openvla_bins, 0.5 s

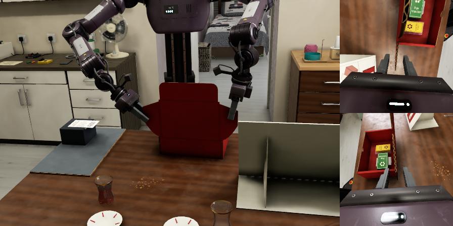R -87 15 1380, 77 63 3, -26 37 -89, 34. L 221 3 1283, -16 89 42, 27 -37 89, 34. Base. Camera 658, -5 -93 -35

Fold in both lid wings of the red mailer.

128 128 128 128 128 128 0 128 129 128 128 127 127 1 128 128 128
